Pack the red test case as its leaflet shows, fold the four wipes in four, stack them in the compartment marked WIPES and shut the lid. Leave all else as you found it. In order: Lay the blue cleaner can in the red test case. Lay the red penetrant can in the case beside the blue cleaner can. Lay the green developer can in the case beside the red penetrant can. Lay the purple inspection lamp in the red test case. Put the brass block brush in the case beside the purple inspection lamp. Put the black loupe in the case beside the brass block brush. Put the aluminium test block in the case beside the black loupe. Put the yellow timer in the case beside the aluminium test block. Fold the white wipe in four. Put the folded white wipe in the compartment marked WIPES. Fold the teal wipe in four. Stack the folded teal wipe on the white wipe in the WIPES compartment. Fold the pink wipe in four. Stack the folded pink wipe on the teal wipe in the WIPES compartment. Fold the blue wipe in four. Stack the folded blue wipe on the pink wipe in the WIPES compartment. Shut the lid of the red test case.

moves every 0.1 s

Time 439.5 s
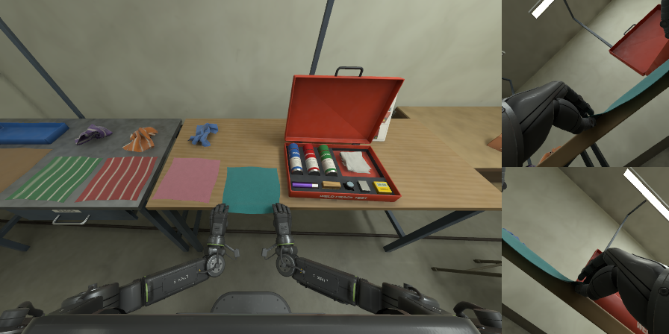C549 R524656329492542590496409542004t513530605i518547605m504546605r490544602l477549592e585620248 L474656329507542590496591458003t513471605i518457606m504454605r490454602l476456592e413620248 E500549

Rt500506500i500495500m500495500r500494500l500494500 L499503497t499495500i500505499m500505500r500506500l500504500
R500503498t500506500i500495500m500495500l500494500 L500503498t500494500m500505500r500506500
Rt500508499i500494498m500494499l500495500 Lt500493499m500505499
Rm500496499 Lt500491499
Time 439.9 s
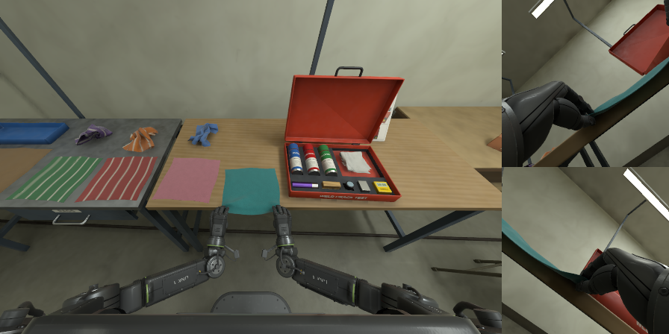C549 R524657329492542590496409542000t513532606i518545606m503543607r489539602l476542592e584620248 L474657328507542590496591458000t512470606i519458605m504458606r490460603l476460592e414620248 E500549

Rt500511497m500496498 L500500499t501492497i499502499m500503498
Rt500515495i499493498m500496497 Lt501487496i499505498m500504498
Rt501517494i499491497m501495497 Lt502484494i498507497m500506497
Lt501485495
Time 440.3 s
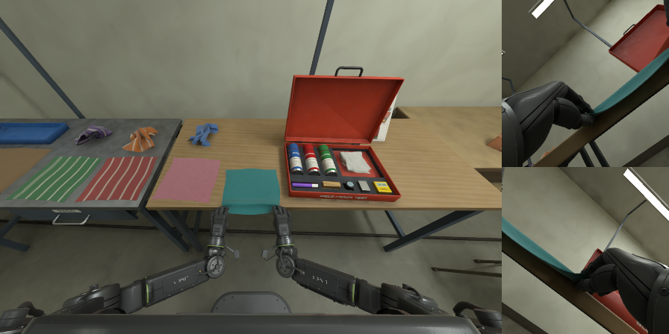C549 R524657329492542590496409542000t513535606i519545606m503541606r490538602l476540592e584620248 L474657328507542590496591458000t513467605i518458605m503459606r490461602l476460592e414620248 E500549

hold
Rt500515495m500495498 Lm501505498
hold
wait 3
R500497499 L500498499
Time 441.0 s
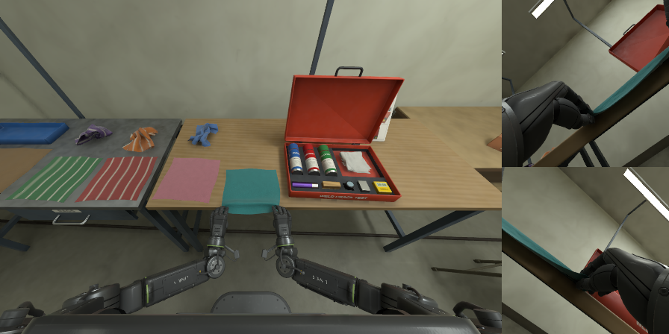C549 R524657329492542590496409542000t514535606i519545606m503541606r490538602l476540592e584620248 L474657328507542590496591458000t512467605i517458605m503459606r490461602l476460592e414620248 E500549

R500495500 L500495499
R500492500499500500500 L500492500499500500500
R500489501498500500500 L500488501498500500500
R500485503495500500500 L500485503495500500500
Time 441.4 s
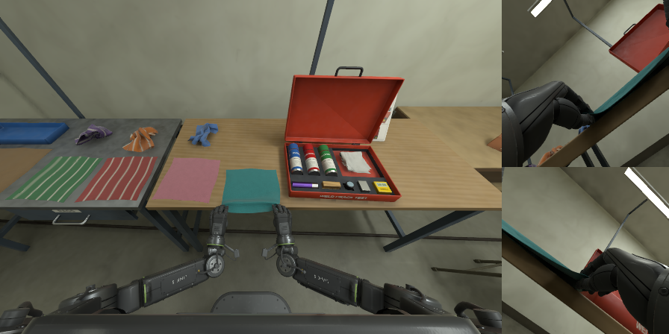C549 R524655329492543590496410543000t514536606i519545606m503540606r490538602l476540592e586620248 L474655328507543590496590457000t512467605i517458605m503459606r490461602l476460592e413620248 E500549

R500482505492500499500 L500482505492500501500
R501479508488500499500 L500479508488500501500
R501477510486500499500 L500477511485500501500
R500475512484500499500 L500476512484500501500
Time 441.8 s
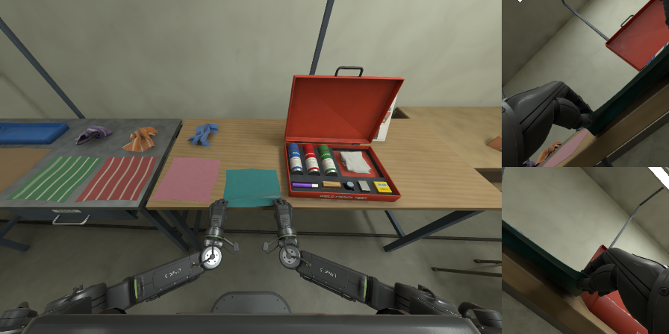C549 R524648332493556583496417555000t514536606i519545606m503540606r490538602l476540592e590618248 L474648331506556583496583444000t512467605i517458605m503459606r490462602l476460592e409618248 E500549

R500475513483500499500 L500475513483500501500
R500476514483500499500 L500477514483500502500
R500479516483499499500 L501479516483501502500
R500481518483499498500 L501481518483501501500
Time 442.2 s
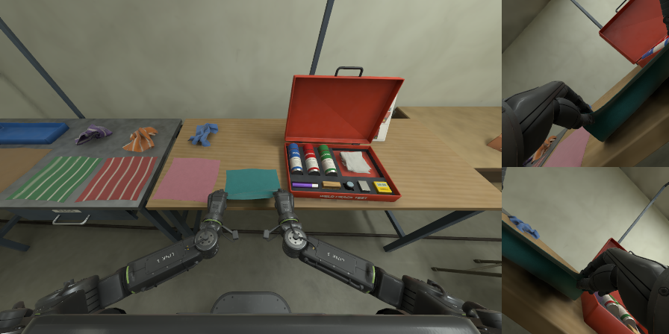C549 R524642337494571570495429570000t514536606i519545606m503541606r490538602l476540592e593615251 L474642336505571570494571429000t512467605i517457605m503459607r490462602l476460592e406615251 E500549

R500483520482500498500e504488528 L501482520482500501500
R500484521482500498500 L501484522482500501500
R500484522482500499500 L501484523482500501500
R500485523482500499500 L501485523482500501500i500508497
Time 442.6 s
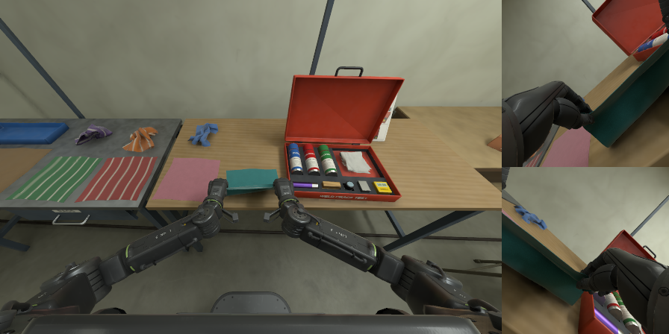C549 R524638343496582557493443582000t513536606i519545606m503541606r490538602l476540592e594611260 L474637342505582557494557418000t512467605i517457605m503459607r490462602l476460592e405612259 E500549

R499485523482500499500 L501485523482500502500e504484536
R500487523482500499500 L501487523482500502500e505483536
R500490523482500499500 L500490523482500502500
R500495523483500499500 L500495523483500501500
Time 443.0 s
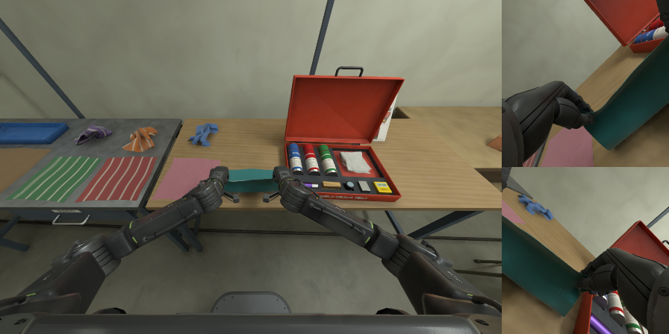C549 R524634351497593537493463593000t513536605i519545606m503541606r490538602l476540592e592607270 L475634350502593537493537407000t513466605i518457606m503459607r490462602l476460592e407607270 E500549

R500500523483500499500 L501500523483500501500
R500505523483500498500 L501505523483500501500
R500508523483500498500 L501508523483500501500
R501511523484500499500 L500510523484499501500
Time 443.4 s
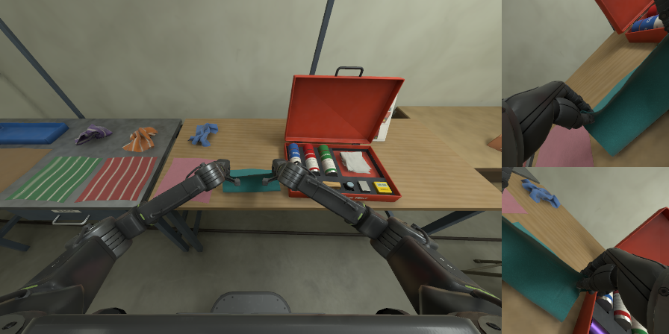C549 R524636358499598518492482598000t513537605i519545606m503541606r490538602l476540592e587603279 L475636358501598518492518402000t513466605i518457606m503459607r490462602l476460592e412603279 E500549

R500511523484500499500 L500511523484499501500
R500512522485500499500 L501512522485500501500
R500513521486500499500 L500513521486500501500
R500515519487500499500 L500515519487500501500
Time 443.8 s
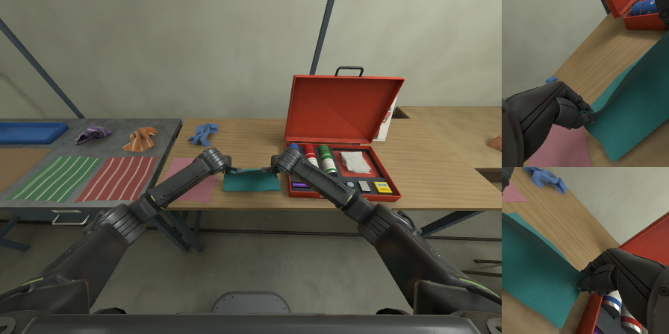C549 R524641365500600501492499600000t513537605i519545606m503541606r490538602l476540592e581600286 L475641364500600501493501400000t513466605i518457606m503459607r490462602l476460592e418600286 E500549

R500517518488501499500 L500517517488500501500
R500518516489501499500 L501518516489500501500
R500519515490500499500 L500518515490500501500
R501518515491500499500 L500519514491499501500
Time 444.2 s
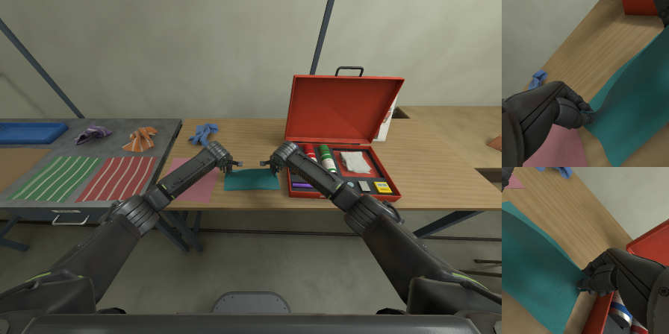C549 R524646370501599489493511599000t513537605i519545606m503541606r490538602l476540592e573598291 L475646369499599489492489401000t513466605i518457606m503459607r490462602l476460592e426598291 E500549

R501518513492500499500 L500518513492499500500
R500515511494500500500 L500516511494499500500
R500512508495500500500 L500512509495500500500
R500507505
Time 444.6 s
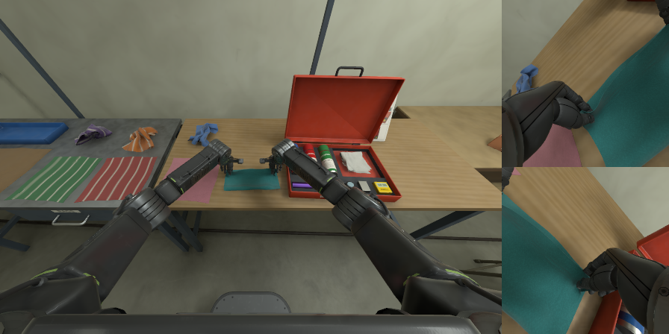C549 R525652374501598480493520598000t513537605i519545606m503541606r490538602l476540592e566596295 L475652373499598480493480402000t513466605i518457606m503459607r490462602l476460592e433596295 E500549

hold
hold
hold
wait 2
Rt500511496i498491497m501497498r500502500l500502500 Lt501489496i499507498m501503498r500499500l500499500
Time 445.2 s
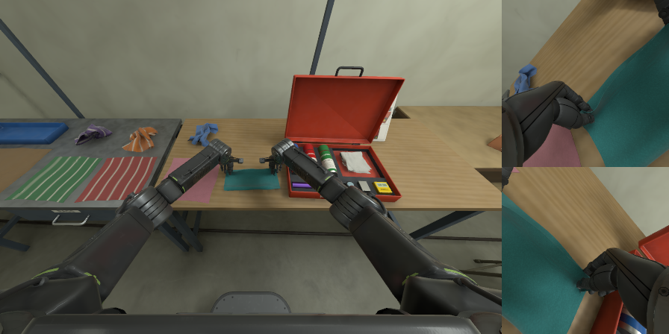C549 R525653374501598479493521598000t513537605i519545606m503541606r490538602l476540592e564595296 L475653374499598479493479402000t513466605i518457606m503459607r490461602l476460592e435595295 E500549

Rt500501499i498500499m500505499r500507500l499508501 Lt500499499i500498500m500495499r499493500l499493501
Rt499489500i499509500m500511499r499515500l499515500 Lt500509500i500487501m500489499r499485500l499486501
Rt500485499i499512499m500515500r500516500l500514500 Lt500513500i500486500m500485499r499484500l500484500
Rt500486499i499512498m500514500l501512499 Lt500513500i500488499m500488500r501489500l501490499
